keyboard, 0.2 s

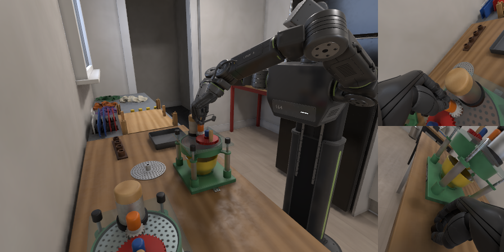R 31 460 938, 0 100 0, -19 0 -98, 15, tips 11 25 104, 20 52 105, 5 52 105, -9 36 47, -18 35 43. L 32 255 749, -1 100 0, 99 1 16, 0, tips 12 -34 105, 20 -40 105, 5 -40 104, -9 -36 47, -18 -35 43. Base. Camera 480, -2 34 94, 100 5 0

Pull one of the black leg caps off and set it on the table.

R> f1 z3 thumb 0 -2 0 index 0 2 0 middle 0 2 0
